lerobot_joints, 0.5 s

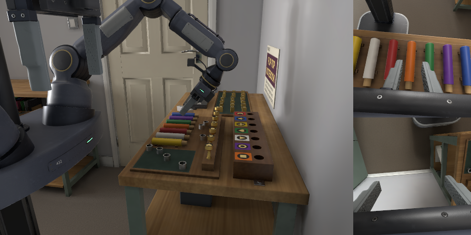R joints -23 2 -16 101 -20 80 11, 377 -252 1091, 0 0 -100, 0 100 0, 110. L joints 4 51 -5 76 -17 92 4, 428 271 884, -64 0 -77, 0 100 0, 32. Torso joints 499. Base. Camera 589 -552 1136, -21 92 -32, 98 21 -3
{"right_j1.pos": -23.1, "right_j2.pos": 2.5, "right_j3.pos": -15.7, "right_j4.pos": 100.8, "right_j5.pos": -19.6, "right_j6.pos": 80.1, "right_j7.pos": 11.4, "right_grip.pos": 100, "left_j1.pos": 4.2, "left_j2.pos": 50.6, "left_j3.pos": -5.0, "left_j4.pos": 75.8, "left_j5.pos": -17.0, "left_j6.pos": 92.5, "left_j7.pos": 3.9, "left_grip.pos": 29, "t1.pos": 498.5, "forward.pos": 0.0, "left.pos": 0.0, "turn_left.pos": 0.0}

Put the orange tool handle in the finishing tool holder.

{"right_j1.pos": -23.1, "right_j2.pos": 2.5, "right_j3.pos": -15.7, "right_j4.pos": 100.8, "right_j5.pos": -19.6, "right_j6.pos": 80.1, "right_j7.pos": 11.4, "right_grip.pos": 100, "left_j1.pos": 4.9, "left_j2.pos": 52.3, "left_j3.pos": -5.2, "left_j4.pos": 77.7, "left_j5.pos": -17.3, "left_j6.pos": 88.7, "left_j7.pos": 4.3, "left_grip.pos": 29, "t1.pos": 498.5, "forward.pos": 0.0, "left.pos": 0.0, "turn_left.pos": 0.0}
